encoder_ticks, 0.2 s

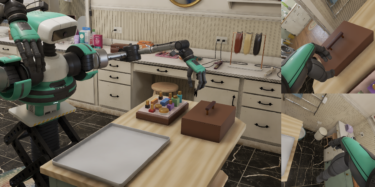R joints 135 62 -72 90 -97 111 -145, 464 -354 429, 0 0 -100, 98 -21 0, 96, tips 15 -12 123, 21 106 124, 4 106 125, -13 107 122, -28 104 102. L joints 105 76 -80 78 90 -68 -2, 574 492 177, 0 0 -100, -100 8 0, 32, tips 15 -24 124, 24 -70 125, 6 -71 125, -10 -41 66, -22 -39 60. Torso joints 211. Base. Camera 1370 -953 691, -59 74 -32, 78 63 1
3581,2754,1231,3069,939,3306,398,96,15,-12,123,21,106,124,4,106,125,-13,107,122,-28,104,102,3240,2915,1139,2940,3069,1273,2020,32,15,-24,124,24,-70,125,6,-71,125,-10,-41,66,-22,-39,60,211,0,0,2048

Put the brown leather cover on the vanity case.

3583,2753,1232,3067,939,3307,397,96,15,-12,123,21,106,124,4,106,125,-13,107,122,-28,104,102,3265,2802,1105,2851,3009,1284,2117,32,15,-23,124,23,-69,125,6,-71,125,-10,-41,66,-21,-39,60,210,0,0,2048
